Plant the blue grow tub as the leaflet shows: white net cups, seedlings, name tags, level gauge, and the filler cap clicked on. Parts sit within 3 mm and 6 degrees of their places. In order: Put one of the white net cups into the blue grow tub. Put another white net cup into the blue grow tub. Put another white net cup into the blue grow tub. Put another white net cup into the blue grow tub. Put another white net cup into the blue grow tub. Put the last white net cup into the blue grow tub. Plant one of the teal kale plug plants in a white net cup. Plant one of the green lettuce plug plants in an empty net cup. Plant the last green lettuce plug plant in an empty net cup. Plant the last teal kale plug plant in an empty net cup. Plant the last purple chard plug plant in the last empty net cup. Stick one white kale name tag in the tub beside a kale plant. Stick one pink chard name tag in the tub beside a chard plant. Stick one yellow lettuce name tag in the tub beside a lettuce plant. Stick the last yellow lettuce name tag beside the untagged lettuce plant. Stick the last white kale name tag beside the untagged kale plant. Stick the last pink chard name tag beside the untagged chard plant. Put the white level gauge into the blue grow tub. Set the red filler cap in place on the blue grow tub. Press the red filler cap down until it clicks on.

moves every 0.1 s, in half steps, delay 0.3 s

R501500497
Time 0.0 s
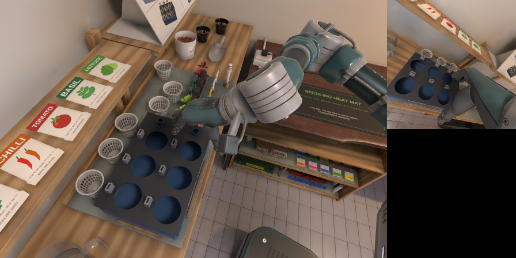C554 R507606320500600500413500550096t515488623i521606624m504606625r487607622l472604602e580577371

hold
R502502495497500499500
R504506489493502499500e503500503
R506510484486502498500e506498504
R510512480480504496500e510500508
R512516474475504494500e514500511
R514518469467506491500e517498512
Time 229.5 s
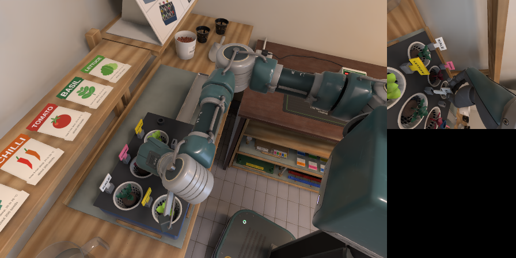C554 R483635321515583553405497531000t514540624i524553625m505553625r489542556l478542551e531590365

R502506499498494501500
R502506499498496501500e503484501
R501510497e500484500
R501508497e499490498
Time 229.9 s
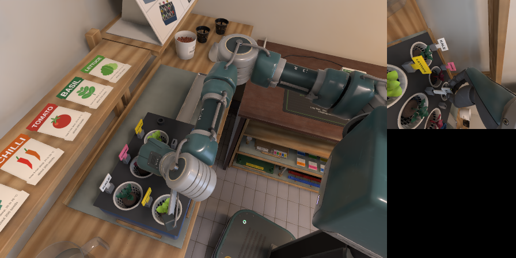C554 R483636321512583554404497526000t514540624i524553625m505553625r489542556l478542551e532585366

R501510497
hold
hold
hold
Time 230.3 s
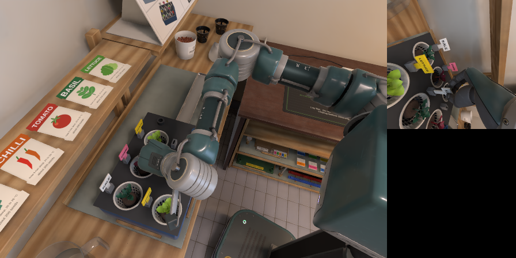C554 R483638321511584553403497524000t514540624i524553625m505553625r489542556l478542551e532583366

hold
R502506499
R502512499
R502516499
R501514497
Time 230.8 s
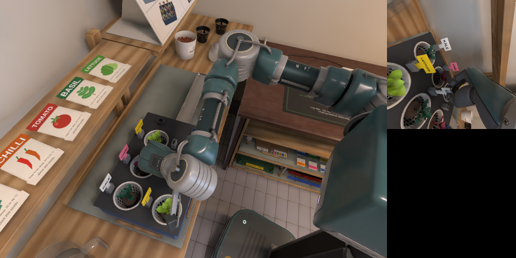C554 R483639321511584553403497524000t514540624i524553625m505553625r489542556l478542551e532583366

R501510497
hold
hold
Rt502515494i498492497m500493496
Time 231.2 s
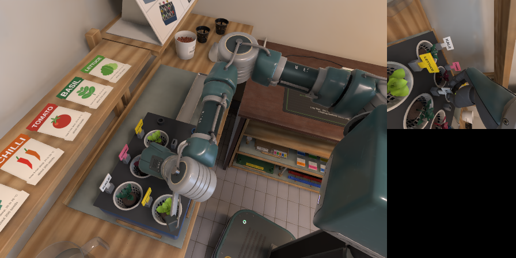C554 R483641321511584553403497525000t514540624i524553625m505553625r489542556l478542551e532585366

Rt500505498i499497499m500497499
R502500499t500499500i500501500m500501500
Rt500499500i500501500m500501500
Rt500499500i500502500m500502500
Rt500498500i500502500m500503500
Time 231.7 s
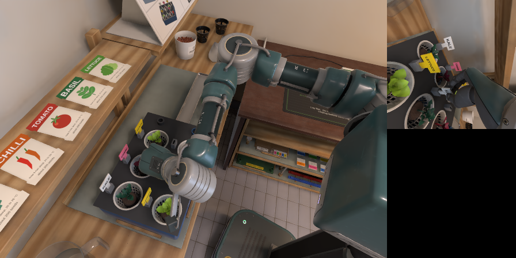C554 R483642321511584553403497525000t514539624i524553625m505553625r489542556l478542551e532585366

Rt500495500i500506500m500506500r500499501l500499501
Rt501491500i500509500m500510500r501497503l500498504
Ri500508500r500499506l500499503
Rm501505500r500499505l501499505
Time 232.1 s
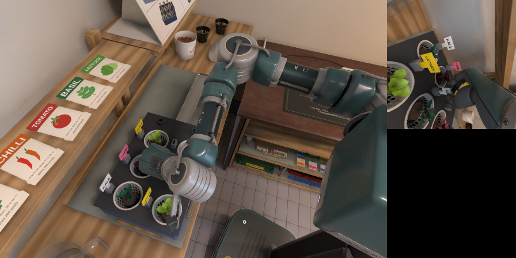C554 R483642321511584553403497525004t514537624i524556625m505556625r489542556l478542551e532585366

hold
Rr500500502l501499504
R502496499i500501500r500500502l500500502
R502476504r500500502l500500502
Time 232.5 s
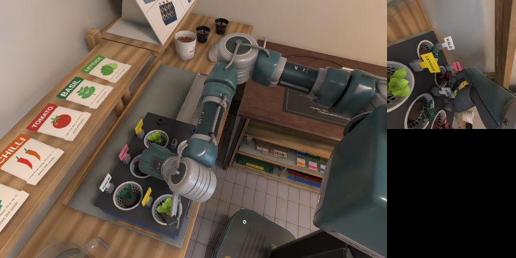C554 R483642321511584553403497525022t515529624i524565625m506565625r490540561l478540555e532585366

R505458515496500502500r500500502e511460519
R517460547490502502500r500500502e533444553
R533476580485502505500e560468591
R543500597480502505500e580500611
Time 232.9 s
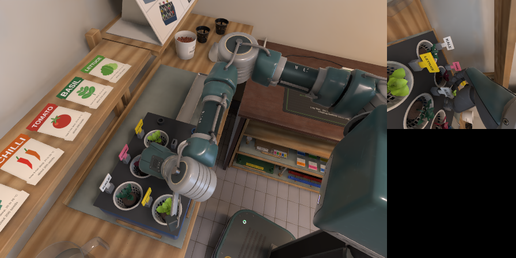C554 R483640322511584553403497524023t515528624i524566625m506566625r490540564l478539559e532584366

R546518600478502506500e592516607
R548528594478502506500e605518603
R549530592478502506500e617534596
R547530593481502507500
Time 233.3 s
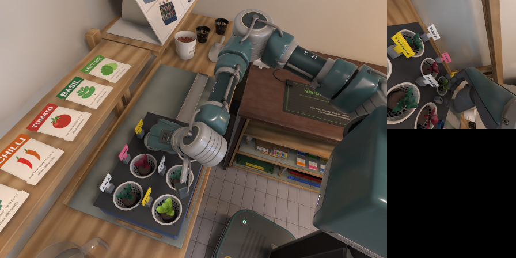C554 R489635336508589545403496526023t515528624i524566625m506566625r490540566l478539560e543577383

R547532593480502505500
R547532593480502505500
R547532593481502507500
R547532593481502507500e640510532
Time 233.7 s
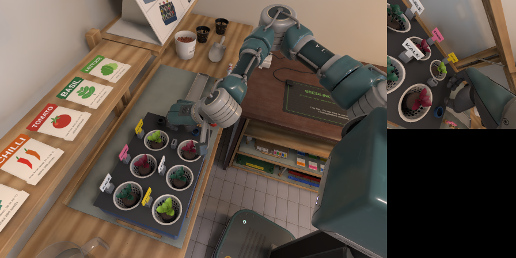C554 R498642356504595530404496528023t515528624i524566625m506566625r490540566l478539560e567584403

R547532591478502506500
R546536589480502505500
R543540584483502506500
R534534564485502507500
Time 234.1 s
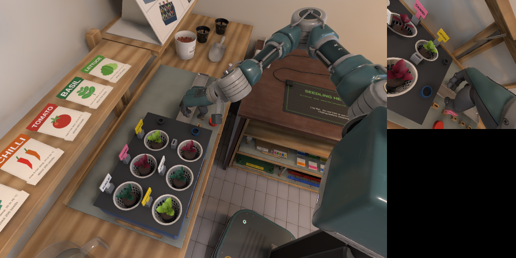C554 R508649376501599516404496529023t515528624i524566625m506566625r490540566l478539560e596588412

R522528543491500504500
R511518519496500502500
R503508505
hold
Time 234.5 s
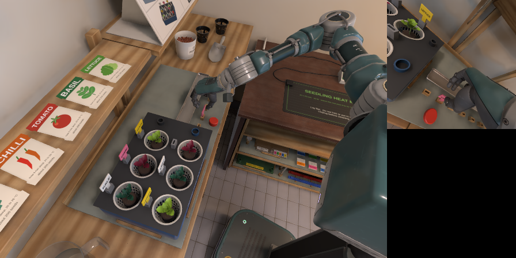C554 R516656393497600503405496531023t515528624i524566625m506566625r490540566l478539560e617590413

hold
hold
R501512497t500504500i500496500m500495500
R501524497
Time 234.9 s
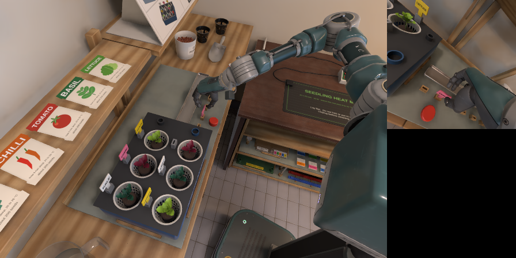C554 R518659396496600502405496531023t515528624i524566625m506566625r490540566l478539560e620590412

R501532497499500498500t500504500
R500532496t500503499i500499500
R500522496t501509498i499497499m500496498r500501498l501500498
R501508497t501500500i500501500m500499500r500501500l501500500
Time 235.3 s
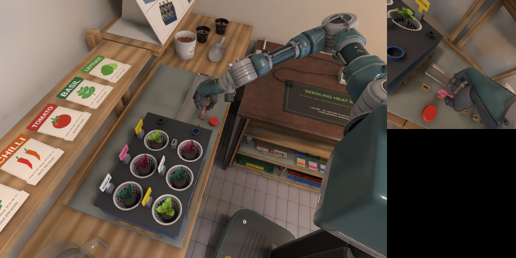C554 R518662396496600502405496531016t515531624i524562625m506562625r490540566l478539560e619591412

Rt501504499i500498499m500497499r500500499l500500499
Rt499496501i500501501m500502501r500500501l500500501
Rt499500500m499500500
Rt500505499i500498500m500498499r500500498l500500499
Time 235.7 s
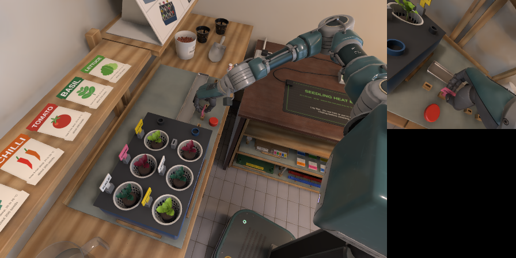C554 R518666396497600501405496531010t516536623i523561625m506559625r490541565l479539559e618593412

Rt500500501i500498500m500498501r500500501l500500501
Rt500501501i500496500m500497501r500500501
Rt500500501i500497500m500497501l500500501
Rt500503500i500496500m500495500
Rt500504500i500496500m500495500
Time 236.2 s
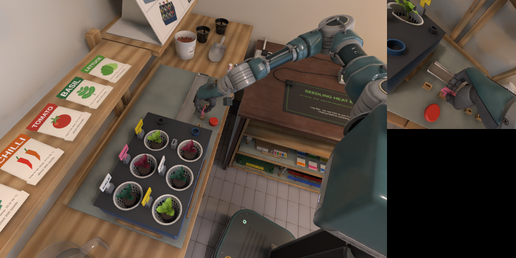C554 R518666396497600501405496531007t515537624i523560625m506558625r490540565l478539559e618593412

Ri500496500m500498500
Rt500499500i500495500m500500499
R501500497t500505498i500498499m500496498
Rt501513495i499496497m500492496r500500497l501500498
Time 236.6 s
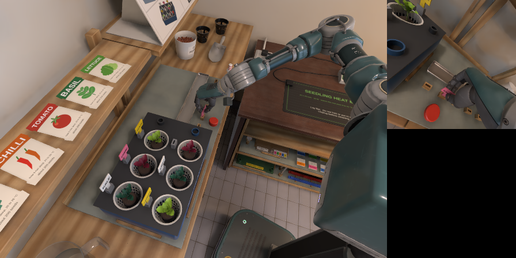C554 R518666396497600501405496531002t515538625i524555625m506554626r490540566l478539560e618593412

Rt502522492i498494497m499489495
R501496497t502522491i498492496r500500497l501500497
R500480496t502520492i498491497r500500497
R499462494i498490496m499489494r500500497l501500497
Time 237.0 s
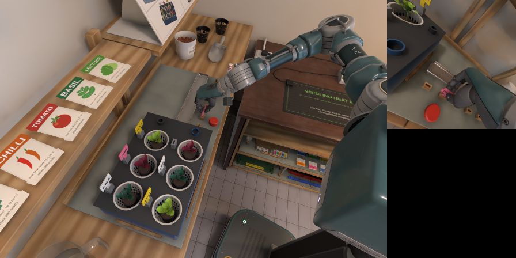C554 R518666396497600501405496531000t515539624i524554625m507553625r490540565l479539559e618593412

R491446480r500500497e495478503
R481436463r500500497l500500498
R470434445l500500498
R465436435r500501497l500500498
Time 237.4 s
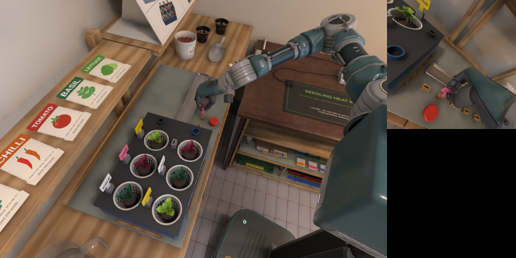C554 R518661395497600501405496531000t515540624i524554625m506553625r490540561l479539556e619592412

R461438425
R460440424l500501498
R459446420
R458452418r499501499e416478490
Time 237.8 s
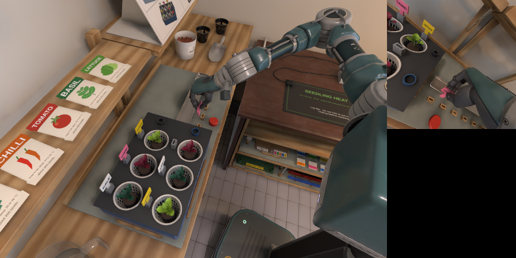C554 R511648384496600501405496531000t515540624i524554625m506553625r490541558l479539553e611588413

R456460415e412476486
R456466415r500501499l500501499e408482479
R456476415e407484470
R459484417
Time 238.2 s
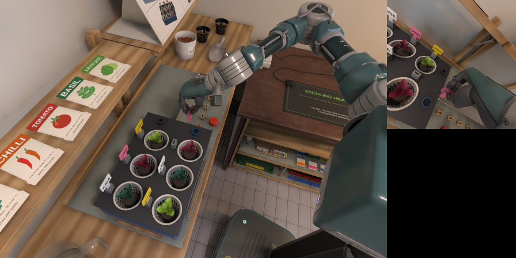C554 R502637367497600501405496531000t515540624i524554625m506553625r490541557l478540551e595584412

R469498433
R478506453
R491510476
R498504492501500502500
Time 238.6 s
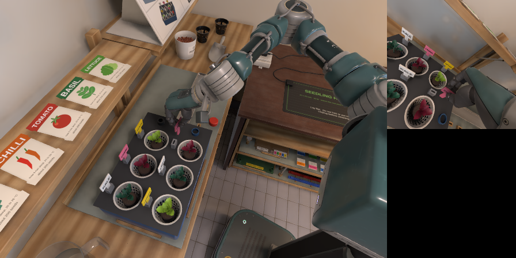C554 R493633350497600501405497531000t515540624i524554625m506553625r490542556l478541551e575581406

R501502497
hold
hold
hold
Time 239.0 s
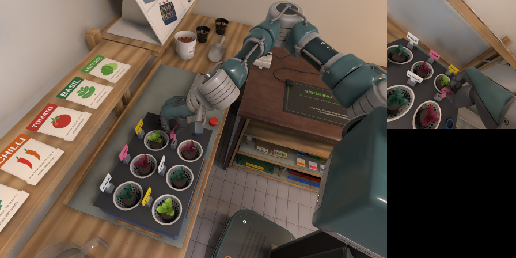C554 R491634346496600501405496531000t515540624i524554625m506553625r490542556l478541551e568581403

R501500497500498500500
R501502497500496500500
R501504497500494500500
R500506496501494502500
R500506496501494502500
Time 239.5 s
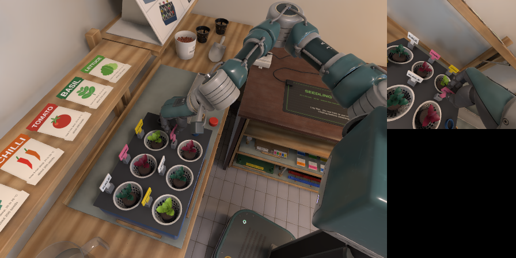C554 R491635346496600501405496530000t515540624i524554625m506553625r490542556l478541551e568582403

R500504496501494502500
R499506498500496500500
R501508497
R501510497
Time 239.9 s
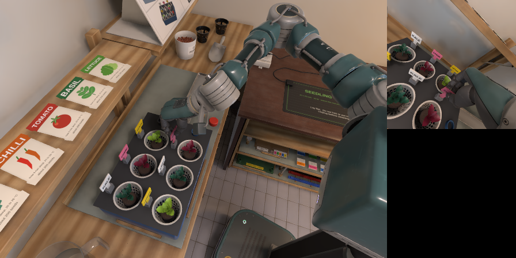C554 R491636346495600501404495526000t515540624i524554625m506553625r490542556l478541551e569583404

R501510497
hold
Rm499490495r499501500
hold
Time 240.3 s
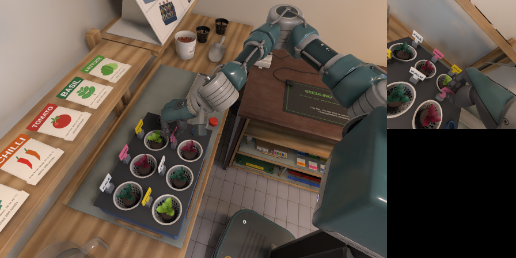C554 R491638346495600501403495525000t515540624i524554625m506553625r490542556l478541551e570584404

hold
R501506497
R501512497
R501516497
R501514497
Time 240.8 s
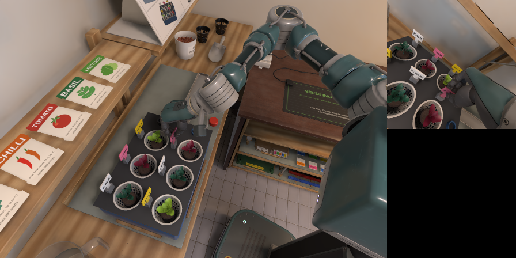C554 R491638346495600501403495525000t515540624i524554625m505553625r489543556l478541551e570584404

hold
hold
hold
Rt501510497i499495498m500495498
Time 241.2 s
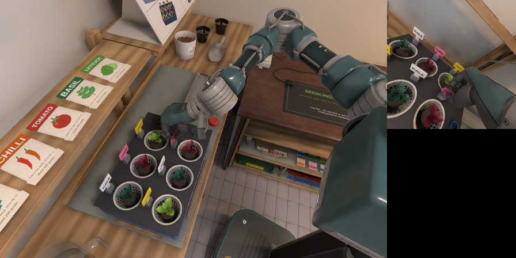C554 R491642346496600501403495525000t515540624i524554625m505553625r489543556l478541551e570586404

Rt501500500i500499500m500499500
Rt500499500i500501500m500501500
Rt500499500i500502500m500502500
Rt500499500i500503500m500502500
Rt500498500i500503500m500503500
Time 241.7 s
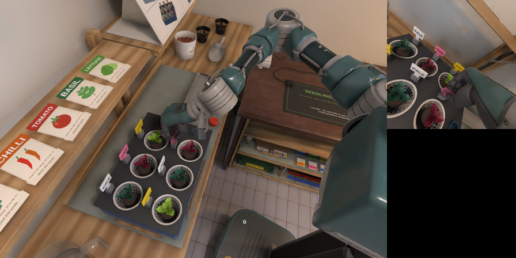C554 R491642346495600501403495525000t515539624i524554625m505553626r489543556l478541551e570586404

Rt500492500i500508500m500509500r500498503l500500502
Rt500486500i500513500m501514500r501497504l500499503
Rt500487500i500512500m501514500r500498506l501498506
Ri500508500l501499503
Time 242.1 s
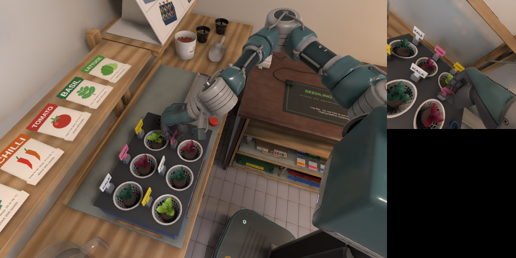C554 R491642346495600501403495525005t515537624i524557625m505556626r489543556l478541551e570586404

Rr500500502
Rr500500502l500500502
hold
Rr500500502
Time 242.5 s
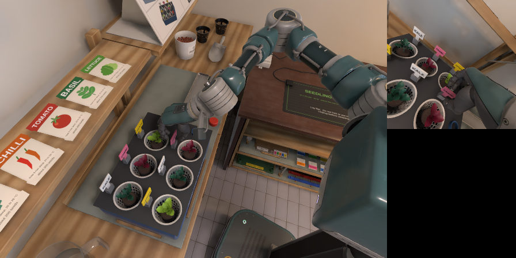C554 R491642346495600501403495525033t515523624i524571625m506571626r490540562l478540556e570586404

R502488499r500500502l500500502
R505470506501500502500r500500502
R517460527502500504500e540476519
R533466557503502505500l501500501e571480529
R547480577501502506500e601492537
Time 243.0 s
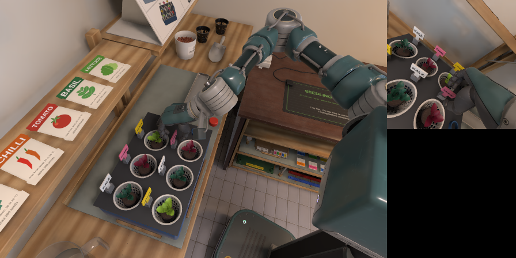C554 R491641346496600501403496525035t515522624i524572625m506572626r490540565l478540558e570586404

R553494586501502506500e615504535
R554498587502502508500e620506526
R554504587503502507500
R554504587503500507500
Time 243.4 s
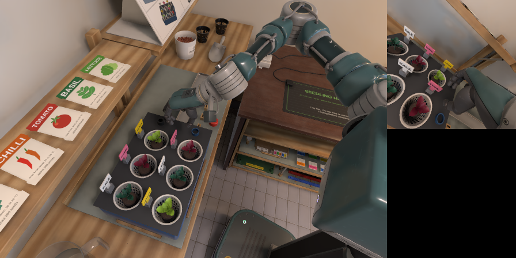C554 R497634357492600502404492526035t515522624i524572625m506572626r490540566l479539559e583582410

R554506587503502505500
R554504587502502508500
R553504586502502508500
R554506587503502507500
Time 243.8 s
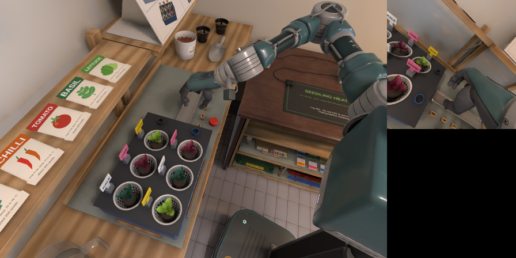C554 R508635376486599504405486526035t515522624i524572625m506572626r490540566l479539560e608584413

R554506587503502507500
R554506587502502508500
R554504587502502508500
R554504587503502507500
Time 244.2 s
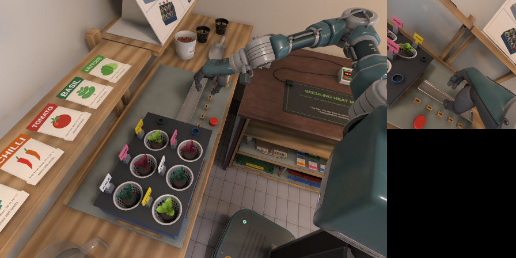C554 R519636396481598506406480527035t515522624i524572625m506572626r490540566l479539560e631586410

R554506587503502507500
R554506587503502507500
R554508587502502508500
R550512585502502508500
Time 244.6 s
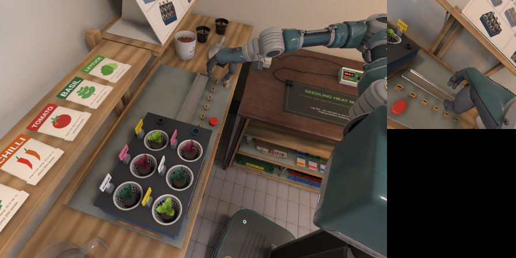C554 R530637415476597508407475528036t515522624i524572625m506572626r490540566l479539560e647587404

R548516584503500507500
R540518572504500505500
R529520553502502504500
R518516529502502504500
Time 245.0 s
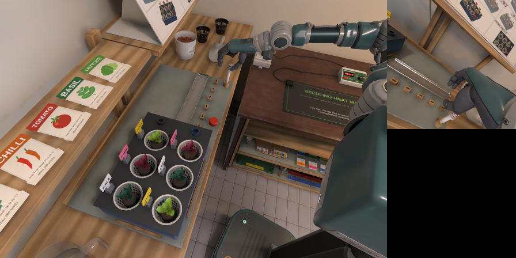C554 R541639434470595509410469529036t515522624i524572625m506572626r490540566l479539560e655586399

R507508510
R501502497
hold
hold
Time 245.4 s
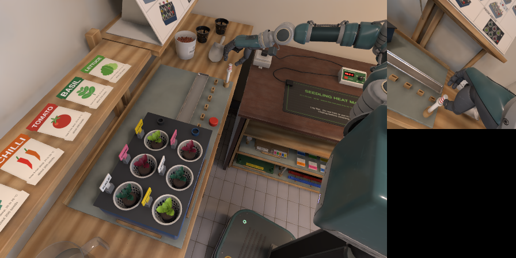C554 R548643447467594511411465529036t515522624i524572625m506572626r490540566l479539560e656586399

hold
hold
hold
R497496495
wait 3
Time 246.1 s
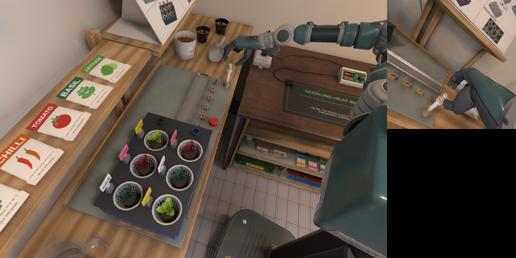C554 R548644447467594511411465529036t515522624i524572625m506572626r490540566l479539560e656586399

R500512496t500501500i500499500m501498499
R500524496t500506499i500498500m500497499l500500499
R498532496t500502500m500497500l500499500
R498532496t500503500m500499500
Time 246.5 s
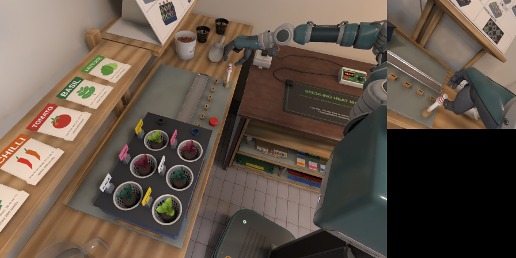C554 R548644447467594511411465529035t515522624i524572625m506572626r490540566l479539560e656586399

R500522496t501508499i499496500m500496499r500500498l500500499
Rt500501500i500499500m500499500r501500500l500501500
Rt500506498i500496499m500496499r500500499l500500499
Rt499496501i501500500m500501501r500500501l500500501
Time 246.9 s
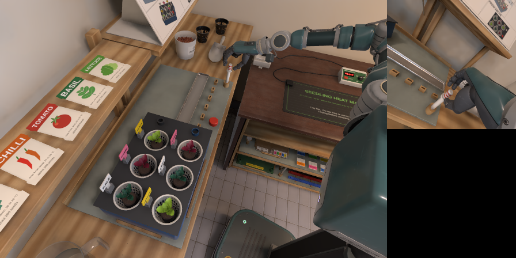C554 R547651447467594511411465529029t515525624i524570625m506569625r490540566l479539560e654586400

hold
Ri500501501
Rt500502500i500498500m500497500
Rt500506500i500495500m500495500
Ri500495500m500494500
Rt500505500i500495500m500495500
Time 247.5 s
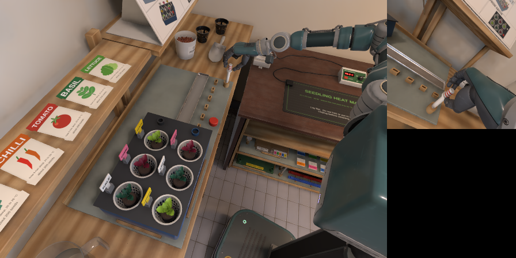C554 R548651447467594511411465529027t515526625i524568625m506568626r490540566l478539560e654586400

Rt500505500i500495500m500494500
Rt500505500i500495500m500494500
Rt500500499i499495500m500494500
Rt500505498i499498499m500498498
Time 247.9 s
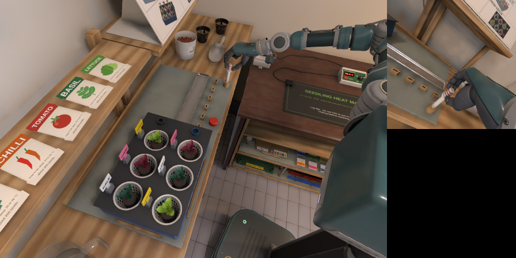C554 R548651447467594511411465529015t515532625i524562625m506562626r490540566l478539560e654586400

Rt501512496i499496498m500496497r500500498l501500498
Rt502519494i499494497m500495496r500500497
Rt502518494i499493497m500493497l501500497
Ri498492497r500500497
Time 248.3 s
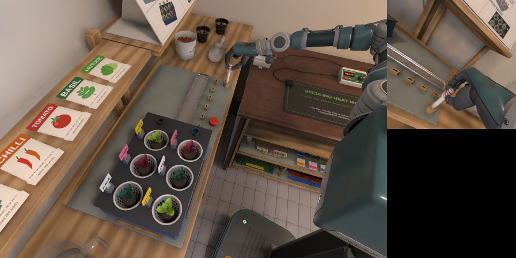C554 R548651447467594511411465529011t515532624i524558626m506557626r490540566l478539560e654586400

R497494495r500500497l501500497
R497478495m499492496r500500497
R497458493r500500497l500500498
R491444485t501515495r500500497l500500498
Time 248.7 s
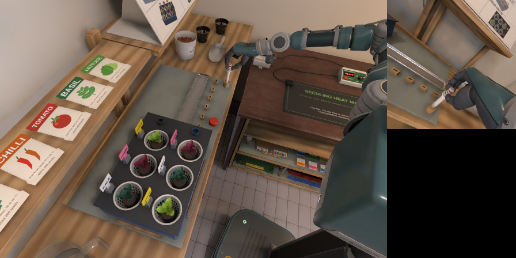C554 R548651447467594511411465529008t515536624i524559625m507558625r490540563l479539557e654586400

R478438471
R456446448m500493497r500501498l500501498
R437456426
R426466415
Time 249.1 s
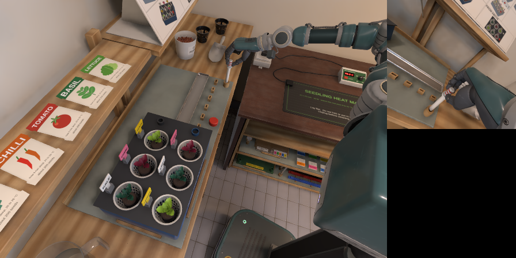C554 R547644446467594511411465529008t515536624i524559625m506557625r490540559l479539554e655586399

R425470414500500500500r499501499l500501499
R425474414
R425474414
R425474414m500494498r500502499l500501499
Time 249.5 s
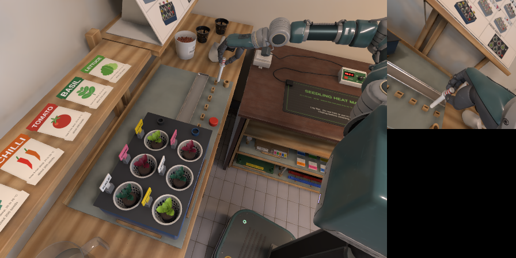C554 R535635433467594511411465529008t515536624i524559625m506557625r491541557l479540552e652586401

R427474413e424504531
R427474413e418500527
R427474413e412500523
R427476413e401498519
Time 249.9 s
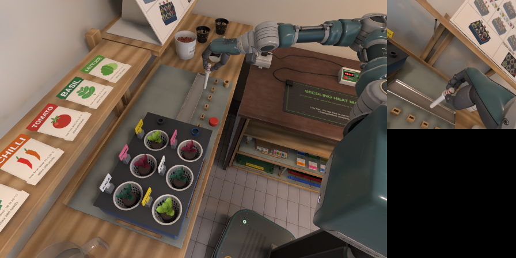C554 R519629415467594511411466529008t515536624i524559625m506557625r490542556l478541551e639587407

R425476414e393500512
R425476414e391500507
R427480413e389498499
R427482415e390498491
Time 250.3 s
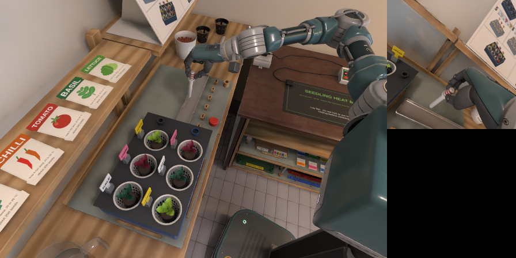C554 R503624397467594510411466529008t515536624i524559625m506558625r490543556l478542551e620587413

R431490417e393498483
R445502433
R460510452
R482510475501500502500
